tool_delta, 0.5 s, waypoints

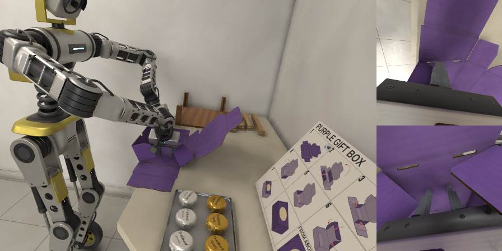R -49 453 860, 5 88 48, -100 1 10, 36. L -78 433 1036, 41 89 -19, 90 -43 -9, 0. Base. Camera 1311, 3 35 93, 100 -10 0

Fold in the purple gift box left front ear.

R504502508499501500501 L445473512515507498500 B500500500
